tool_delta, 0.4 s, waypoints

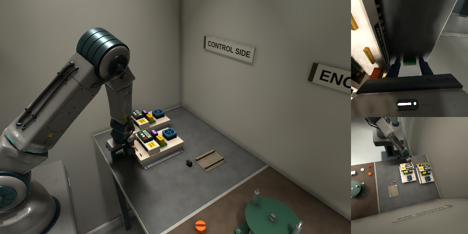R -270 652 739, -26 93 27, -72 0 -69, 50. Camera 670, -1 53 85, 100 2 0

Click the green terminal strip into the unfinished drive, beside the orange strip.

R500500500500500500450
